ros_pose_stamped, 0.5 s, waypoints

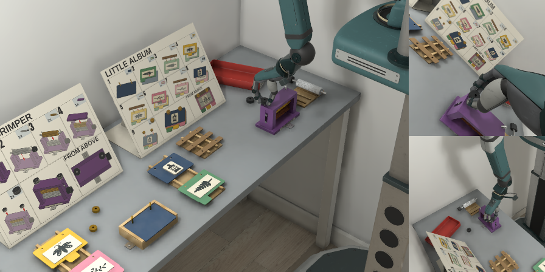R 441 66 111, 0 0 -100, 99 13 0, 17, tips 17 30 124, 23 60 124, 6 65 125. Base. Camera -638 1428 1280, 56 -56 -61, -72 -70 -1
pose: {position: {x: 0.4411, y: 0.0660, z: 0.1111}, orientation: {x: -0.661, y: -0.751, z: -0.002, w: 0.000}}
gripper: {position: 0.0173}
thumb: {thumb_x: 0.0167, thumb_y: 0.0299, thumb_z: 0.1240}
index: {index_x: 0.0233, index_y: 0.0597, index_z: 0.1245}
middle: {middle_x: 0.0062, middle_y: 0.0647, middle_z: 0.1251}
base: {forward: 0.0000, left: 0.0000, turn_left: 0.000}

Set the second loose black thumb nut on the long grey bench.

pose: {position: {x: 0.4396, y: 0.0668, z: 0.1270}, orientation: {x: -0.663, y: -0.748, z: -0.002, w: -0.001}}
gripper: {position: 0.0003}
thumb: {thumb_x: 0.0168, thumb_y: 0.0553, thumb_z: 0.1145}
index: {index_x: 0.0214, index_y: 0.0497, index_z: 0.1209}
middle: {middle_x: 0.0059, middle_y: 0.0512, middle_z: 0.1196}
